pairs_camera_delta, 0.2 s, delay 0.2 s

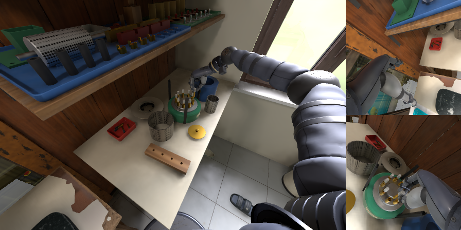R 123 -143 692, -9 68 73, -96 -26 12, 3, tips 14 37 123, 23 55 125, 6 54 125, -10 43 56, -22 42 51. L -446 62 163, 0 70 72, 23 70 -68, 96, tips 15 12 123, 21 -106 124, 4 -106 125, -13 -107 122, -28 -104 102. Base. Head -13 46. Camera 592, 0 -70 -72

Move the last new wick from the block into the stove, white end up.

R: position x=+0 y=+20 z=+21 rotation rx=-0.4 ry=-1.0 rz=+1.0 grip=-3 thumb thumb_x=+2 thumb_y=+13 thumb_z=-3 index index_x=-2 index_y=-9 index_z=-4 middle middle_x=+0 middle_y=-4 middle_z=-1 ring ring_x=+0 ring_y=-1 ring_z=+1 little little_x=+1 little_y=+0 little_z=+0 | L: position x=+0 y=+0 z=+0 | head pan=+0.1 tilt=+0.0
